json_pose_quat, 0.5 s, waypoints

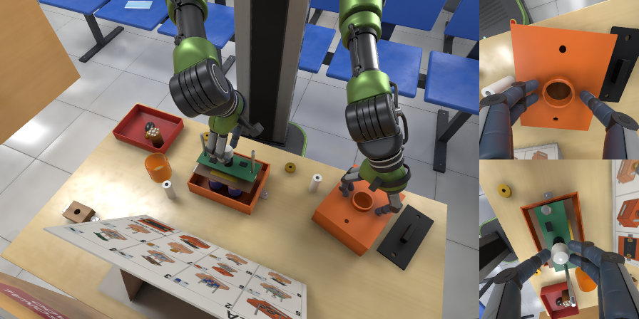R 507 34 148, 5 -2 -100, 96 -29 5, 25, tips 0 -21 145, 12 22 146, -12 21 146. L 513 362 75, 0 -1 -100, 46 89 -1, 62, tips 0 40 146, 12 -39 147, -12 -39 147. Base. Camera 888 181 693, -54 -17 -82, -27 96 -2
{"right": {"position": [0.507, 0.034, 0.148], "rotation": [0.022, 0.802, 0.596, 0.016], "gripper": 0.025, "thumb": [0.000, -0.021, 0.145], "index": [0.012, 0.022, 0.146], "middle": [-0.012, 0.021, 0.146]}, "left": {"position": [0.513, 0.362, 0.075], "rotation": [0.000, 0.237, 0.972, -0.007], "gripper": 0.062, "thumb": [0.000, 0.040, 0.146], "index": [0.012, -0.039, 0.147], "middle": [-0.012, -0.039, 0.147]}, "base": [0.000, 0.000, 0.000]}

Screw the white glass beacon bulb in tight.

{"right": {"position": [0.508, 0.034, 0.146], "rotation": [0.033, 0.979, 0.202, 0.007], "gripper": 0.004, "thumb": [0.000, 0.002, 0.135], "index": [0.012, 0.004, 0.141], "middle": [-0.012, 0.004, 0.140]}}
